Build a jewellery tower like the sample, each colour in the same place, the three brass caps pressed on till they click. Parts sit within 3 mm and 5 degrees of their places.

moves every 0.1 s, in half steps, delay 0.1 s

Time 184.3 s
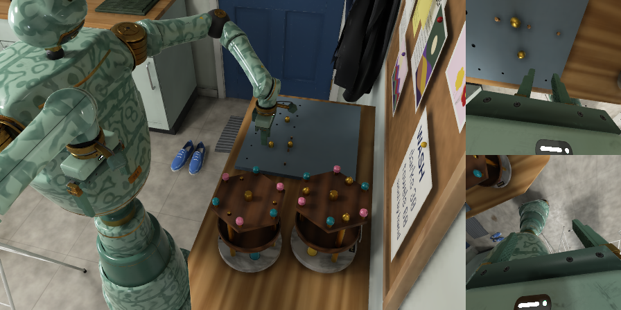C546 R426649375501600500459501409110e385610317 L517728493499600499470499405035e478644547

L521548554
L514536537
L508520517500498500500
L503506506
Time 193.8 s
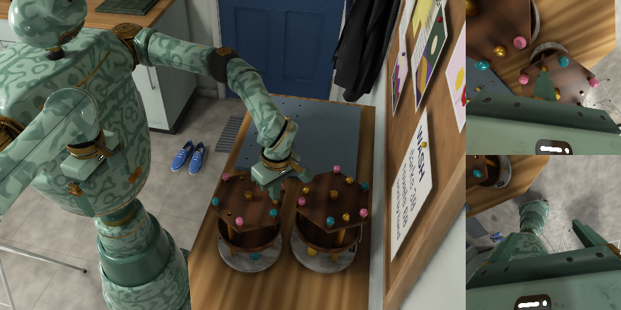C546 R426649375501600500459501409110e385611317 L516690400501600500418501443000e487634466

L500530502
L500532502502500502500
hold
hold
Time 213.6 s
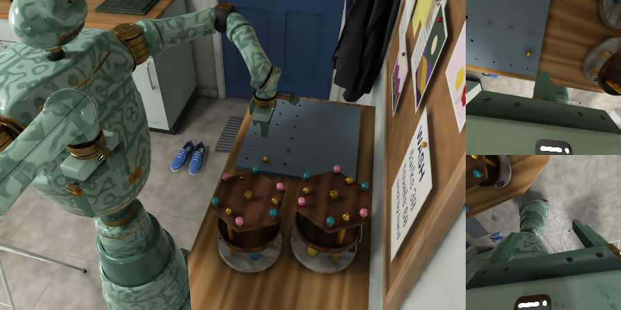C546 R426650375501600500459501409110e385611317 L514704473500600500470500404000e485635538

L505578536
L506596544500498500500
L506602546
L504600542498498500500
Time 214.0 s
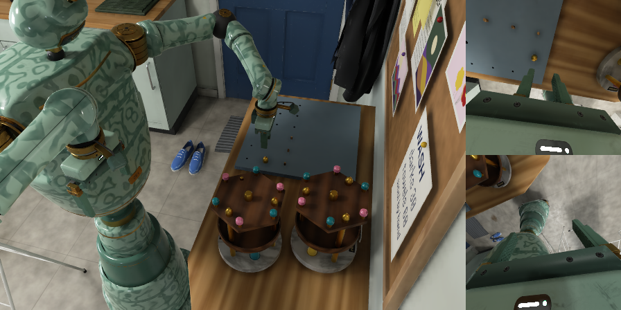C546 R426650375501600500459501409110e385611317 L515722481500600500472500404036e483643541

L501592534
L500572520500498498500
L499548508
L498522502
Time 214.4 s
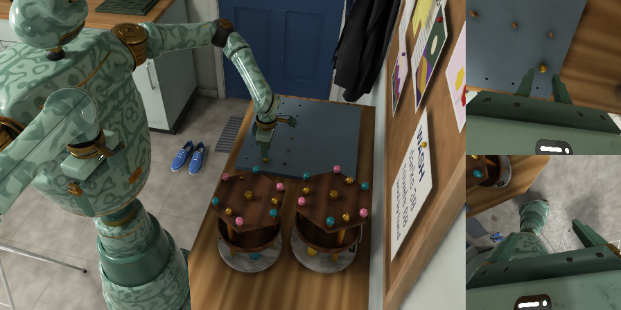C546 R426649375501600500459501409110e385611317 L516738486500600500473500404036e482650540

L498506500
hold
hold
L500504500
L502512500
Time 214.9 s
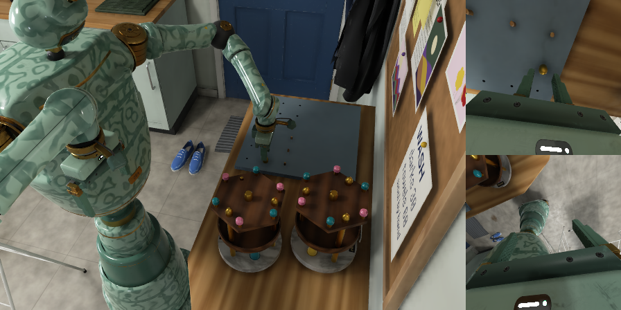C546 R426649375501600500459501409110e385611317 L515739486500600500473500404036e482650540

L500524500
L500530500
L498528500
L500522500
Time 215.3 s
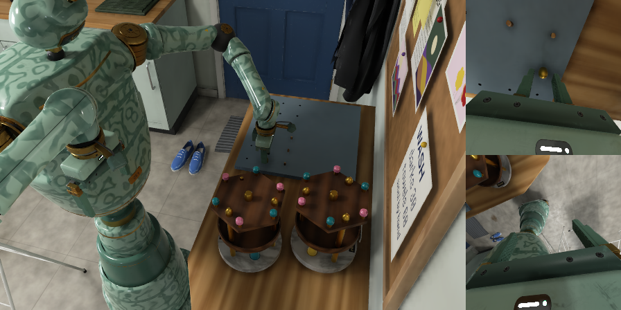C546 R426650375501600500459501409110e385611317 L516744486500600500473500404036e482653538

hold
hold
hold
L498500500500500500464
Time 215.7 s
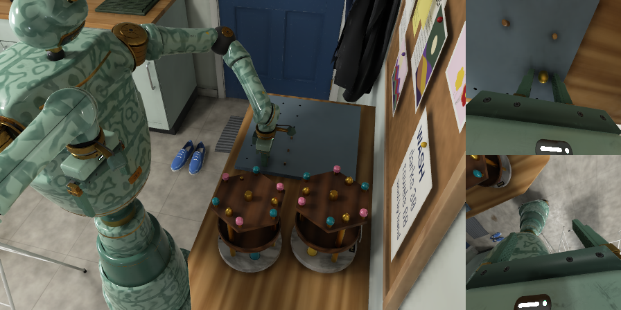C546 R426650375501600500459501409110e385611317 L516747486500600500473500404036e482654538

hold
hold
hold
L500492500
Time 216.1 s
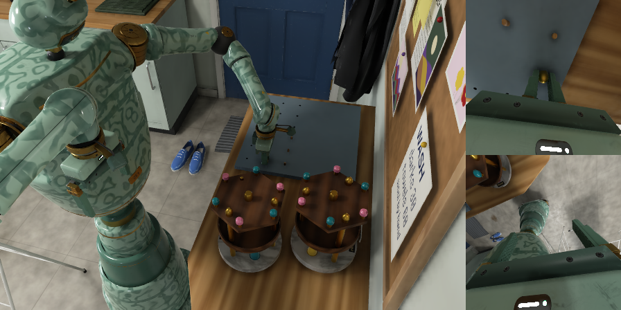C546 R426650375501600500459501409110e385611317 L516747486500600500473500404019e482654538

L498478498
L493456491500502500500
L484436477500504500500e503466510
L476420464500506500500
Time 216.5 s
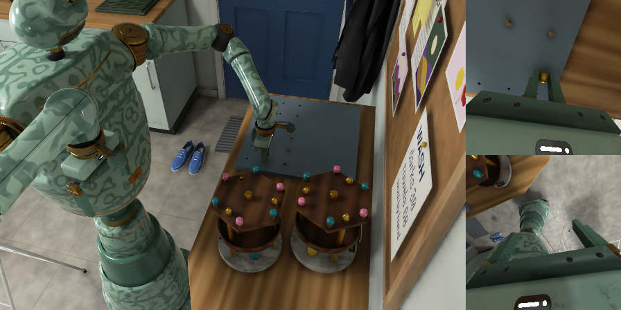C546 R426650375501600500459500409110e385611317 L514738484500600499472500404019e482650540

L472412455500506502500
L469412449500506502500
L468412441500506502500
L470416437500506500500
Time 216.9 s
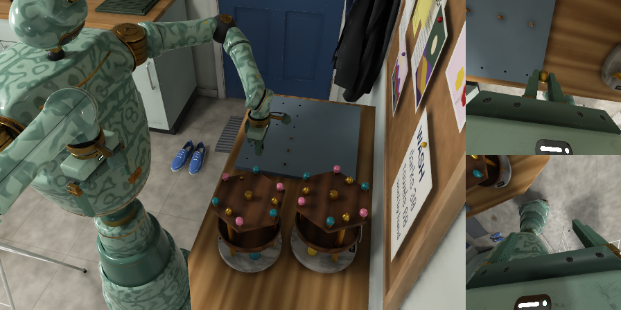C546 R426650375501600500459500409110e385611317 L508720473500600499468499405019e484643538

L471420432500506500500
L471422428
L471424426500504502500
L472432420500506502500
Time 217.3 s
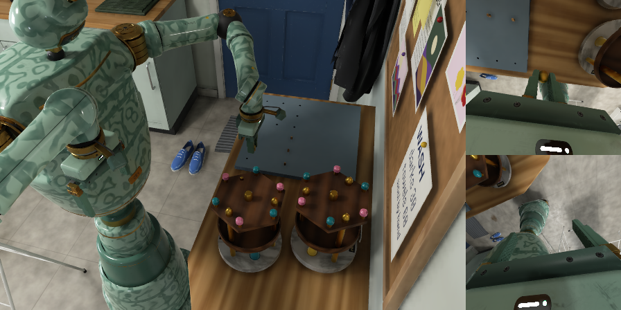C546 R426650375501600500459500409110e385611317 L503706460500600500465500406019e488637532

L475442412500506500500
L479454406500506500500
L480462401500506500500
L482470401500506500500
